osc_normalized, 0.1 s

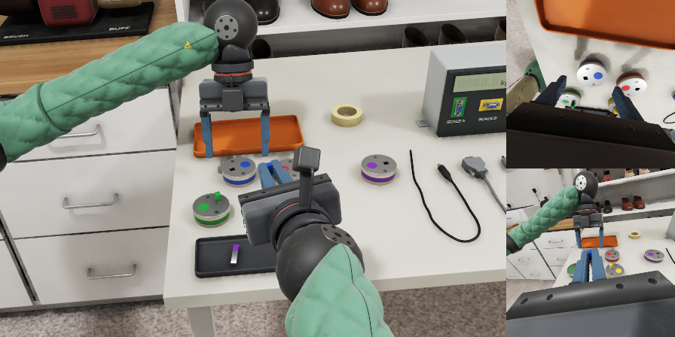R 518 593 154, -27 95 -13, 96 28 8, 7. L 450 786 59, 1 -30 -95, 100 3 0, 85. Camera 552 13 585, -8 80 -59, 100 6 -5

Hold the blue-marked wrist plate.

[0.000, 0.000, 0.000, 0.000, 0.000, 0.000, 1.00, 0.000, -0.002, -0.056, 0.007, -0.002, -0.008, -0.48]
